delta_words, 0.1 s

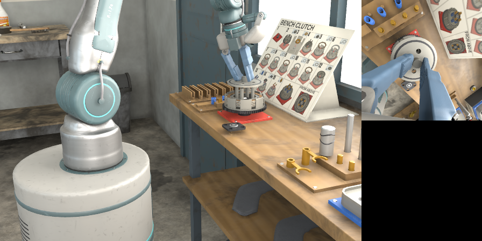R 199 316 1369, 27 96 2, 85 -23 -47, 20. Base. Camera 437, -1 31 95, 100 3 0

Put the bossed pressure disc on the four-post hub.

R left 1 down 10 tipaway 0 close 20 B500500500
